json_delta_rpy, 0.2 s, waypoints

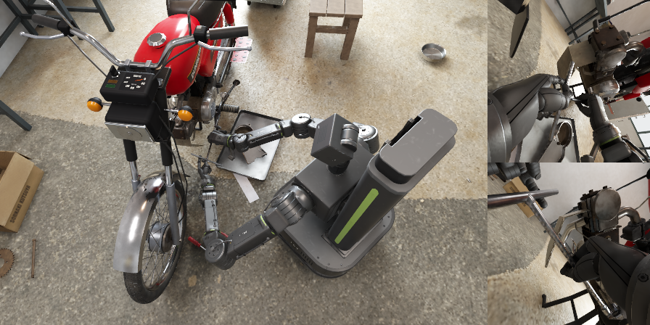R 653 177 239, 62 13 -78, 63 52 58, 0, tips 7 38 103, 16 32 101, 5 39 51, -8 36 47, -19 36 42. L 544 249 278, 39 -92 10, -88 -33 33, 0, tips 27 -66 80, 23 -97 100, 5 -34 54, -9 -31 49, -19 -31 46. Base. Camera -157 516 1551, 40 -26 -88, -65 -76 -7

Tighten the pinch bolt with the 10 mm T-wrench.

{"right": {"position": {"x": 0.2, "y": 0.7, "z": -2.8}, "rotation": {"roll": 0.0, "pitch": -0.1, "yaw": 0.4}, "thumb": {"thumb_x": 6.3, "thumb_y": 6.2, "thumb_z": -1.9}, "index": {"index_x": 0.1, "index_y": -0.8, "index_z": -1.1}, "middle": {"middle_x": 0.1, "middle_y": -0.6, "middle_z": 1.6}, "ring": {"ring_x": -0.3, "ring_y": 0.3, "ring_z": -0.5}, "little": {"little_x": 0.3, "little_y": 0.0, "little_z": 0.0}}, "left": {"position": {"x": -2.6, "y": -3.6, "z": 7.0}, "rotation": {"roll": 0.1, "pitch": -0.5, "yaw": -0.2}, "thumb": {"thumb_x": 0.6, "thumb_y": 0.5, "thumb_z": 0.0}, "index": {"index_x": 2.2, "index_y": 3.2, "index_z": 1.7}, "middle": {"middle_x": -0.1, "middle_y": 0.4, "middle_z": 0.0}, "ring": {"ring_x": -0.1, "ring_y": 0.0, "ring_z": -0.1}, "little": {"little_x": 0.2, "little_y": 0.0, "little_z": -0.1}}}
